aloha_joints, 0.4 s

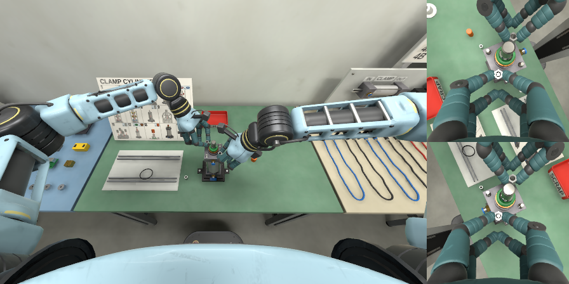R joints 105 47 -110 133 -100 52 -66, 373 -41 192, 18 40 -90, 91 -42 0, 7, tips 19 -11 130, 19 13 130, -19 5 127, -19 -6 127. L joints 84 37 -88 98 106 -74 33, 439 40 190, -19 -40 -90, -91 42 0, 7, tips 18 12 130, 19 -11 130, -19 -4 127, -19 6 127. Torso joints 782. Base. Head 0 54. Camera 126 0 622, 58 0 -81, 0 -100 0
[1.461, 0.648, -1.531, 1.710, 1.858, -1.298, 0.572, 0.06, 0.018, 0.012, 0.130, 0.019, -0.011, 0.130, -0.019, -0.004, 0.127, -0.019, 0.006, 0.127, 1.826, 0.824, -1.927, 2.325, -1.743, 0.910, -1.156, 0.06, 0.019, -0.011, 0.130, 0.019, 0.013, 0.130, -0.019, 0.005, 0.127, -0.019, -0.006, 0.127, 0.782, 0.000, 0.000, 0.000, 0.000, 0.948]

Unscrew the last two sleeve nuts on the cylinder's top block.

[1.448, 0.583, -1.508, 1.605, 1.900, -1.387, 0.383, 0.15, 0.018, 0.017, 0.130, 0.019, -0.016, 0.130, -0.019, -0.009, 0.128, -0.019, 0.011, 0.128, 1.829, 0.800, -1.931, 2.374, -1.876, 0.944, -0.870, 0.15, 0.019, -0.016, 0.130, 0.019, 0.018, 0.130, -0.019, 0.010, 0.128, -0.019, -0.010, 0.128, 0.782, 0.000, 0.000, 0.000, 0.000, 0.947]
